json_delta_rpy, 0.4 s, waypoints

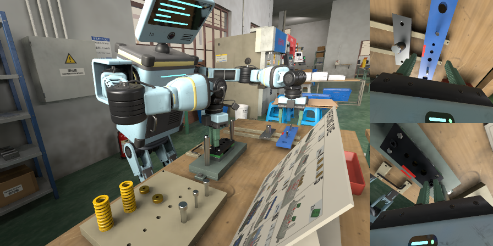R 424 -89 98, 1 0 -100, 92 -40 1, 11. L 586 333 97, 0 0 -100, 100 9 0, 72. Base. Camera 784 -653 377, -64 71 -28, 75 66 -6

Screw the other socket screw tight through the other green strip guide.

{"right": {"position": {"x": 0.0, "y": 0.0, "z": -10.4}, "grip": 0.00}}
